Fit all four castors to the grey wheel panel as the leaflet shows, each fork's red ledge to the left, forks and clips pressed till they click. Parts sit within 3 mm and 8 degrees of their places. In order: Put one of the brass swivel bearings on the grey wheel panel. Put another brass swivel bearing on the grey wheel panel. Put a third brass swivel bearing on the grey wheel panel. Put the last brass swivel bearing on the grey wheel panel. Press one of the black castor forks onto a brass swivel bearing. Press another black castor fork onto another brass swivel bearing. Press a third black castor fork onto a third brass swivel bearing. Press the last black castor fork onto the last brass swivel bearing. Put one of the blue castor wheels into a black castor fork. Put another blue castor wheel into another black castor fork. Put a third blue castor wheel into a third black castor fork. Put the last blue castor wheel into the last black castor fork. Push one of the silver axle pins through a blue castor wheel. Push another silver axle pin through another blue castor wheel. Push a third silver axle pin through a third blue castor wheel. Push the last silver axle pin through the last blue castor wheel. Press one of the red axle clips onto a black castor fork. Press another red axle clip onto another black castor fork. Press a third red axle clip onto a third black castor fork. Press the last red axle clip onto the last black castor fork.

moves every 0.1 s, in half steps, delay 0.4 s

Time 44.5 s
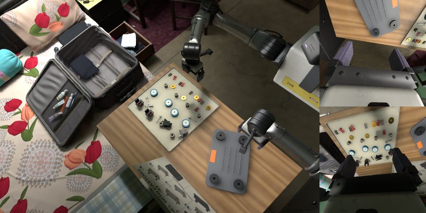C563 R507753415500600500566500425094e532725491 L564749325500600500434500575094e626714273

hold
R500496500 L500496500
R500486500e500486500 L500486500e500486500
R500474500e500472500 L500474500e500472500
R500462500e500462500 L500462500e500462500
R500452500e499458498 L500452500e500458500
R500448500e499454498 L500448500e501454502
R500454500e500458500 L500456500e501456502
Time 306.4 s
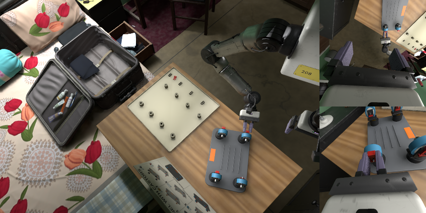C563 R574804349478533408403499523017e535753447 L593696308500600500412500548094e661658264

R500508500
hold
hold
R500506500
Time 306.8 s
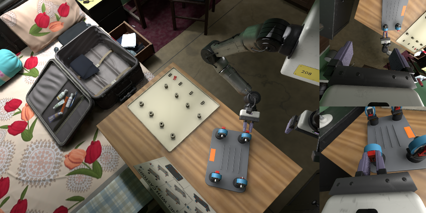C563 R574805349478533408403500523017e536753447 L593696308500600500412500548094e661658264

R500512500
R501516502
R501518502
hold
hold
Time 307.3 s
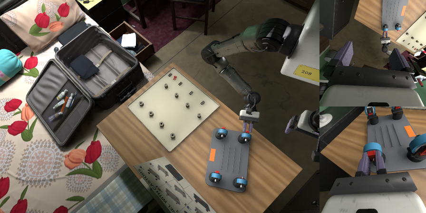C563 R574805349478533408403500523017e536754447 L593696309500600500412500548094e661658264

hold
R500510500
R500504500
R500500500
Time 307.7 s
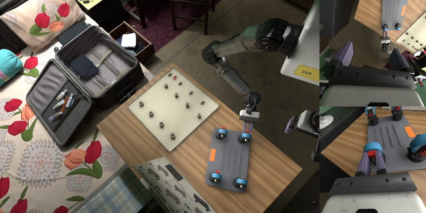C563 R574806349478531408403500523017e537754447 L593696308500600500412500548094e661658264

hold
R500498500
hold
hold
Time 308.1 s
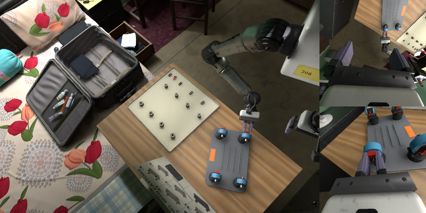C563 R574806349478533408403500523017e536754447 L593696308500600500412500548094e661658264

R500500500
R500502500500502500512
hold
R500502500500500500500
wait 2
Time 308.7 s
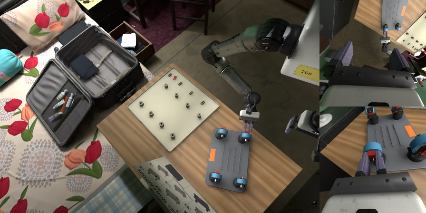C563 R574806349478533408403500523017e536754447 L593696309500600500412500548094e661658264

hold
R500498500
R501486502
R497472504502502499500
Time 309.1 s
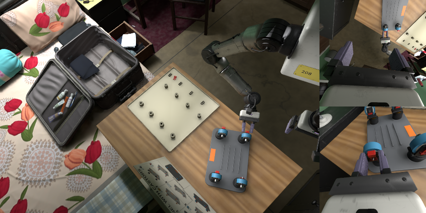C563 R574806349478533408403500524029e536754447 L593696308500600500412500548094e661658264

R482456518505512497500
R466448535512524496500
R445462559521540492500
R429482577525552487500e486462534
R427494582528558484500
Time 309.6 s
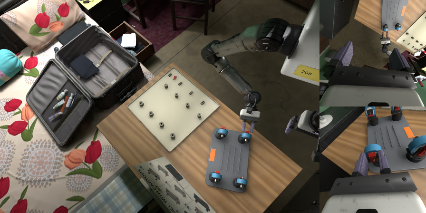C563 R573802350476534409403500525029e535752449 L593696308500600500412500548094e661658264

R432498577526562480500
R440502571522562477500
R445504568521562476500
R447506567518562473500
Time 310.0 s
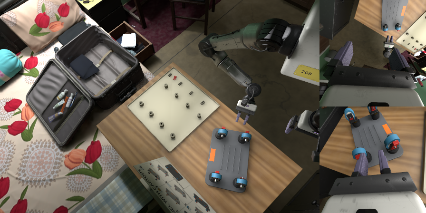C563 R561795363454550427416501554029e532744456 L593696309500600500412500548094e661658264

R450506566515562472500
R453504562511560470500
R455504561509560469500
R456504558504562469500
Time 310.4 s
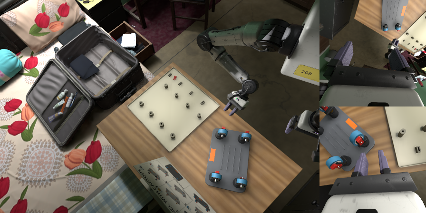C563 R549795377439567458443501582029e531740459 L593696308500600500412500548094e661658264

R459504557502562468500
R461504556497560468500
R464502552494558470500
R471502540493546477500
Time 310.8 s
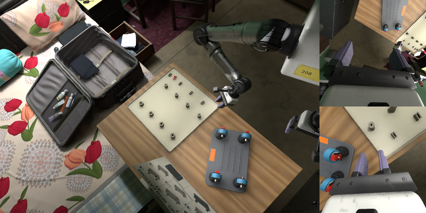C563 R538796392448585495491501600029e524728463 L593696308500600500412500548094e661658264

R478500527494534483500e449414470
R482500522493528486500e436406441
R481500521493528486500e421392399
R480502526489534483500e422390369
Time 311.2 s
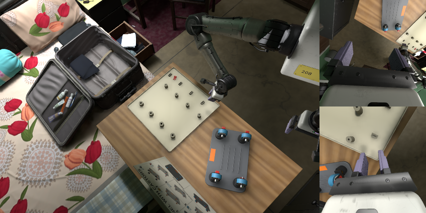C563 R529797404470595510534501594029e514709462 L593696309500600500412500548094e661658264

R473502534486542480500
R465500542483550480500
R459498548478556480500
R460498545478554482500
